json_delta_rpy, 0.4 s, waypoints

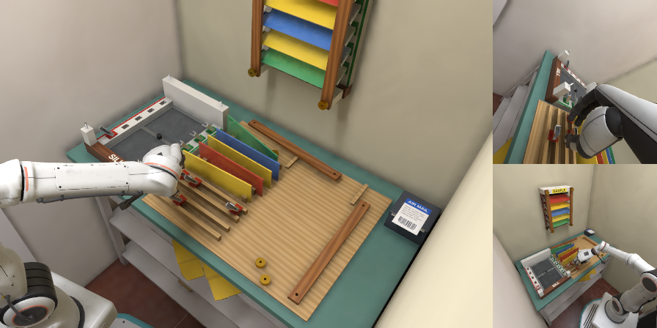R 503 -117 127, 33 -9 -94, 61 78 14, 27, tips 21 42 177, 34 91 178, 9 91 178, -14 57 94, -30 56 84. Base. Camera -129 -638 1034, 64 28 -72, 42 -91 2

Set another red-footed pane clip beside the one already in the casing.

{"arm": {"position": {"x": 0.3, "y": 0.3, "z": -48.0}, "rotation": {"roll": -0.4, "pitch": 0.2, "yaw": -2.8}, "thumb": {"thumb_x": 0.1, "thumb_y": 0.4, "thumb_z": 0.0}, "index": {"index_x": 0.0, "index_y": 0.1, "index_z": 0.0}, "middle": {"middle_x": 0.0, "middle_y": 0.1, "middle_z": 0.0}, "ring": {"ring_x": -0.1, "ring_y": 0.2, "ring_z": 0.1}, "little": {"little_x": 0.4, "little_y": 0.0, "little_z": -0.1}}}
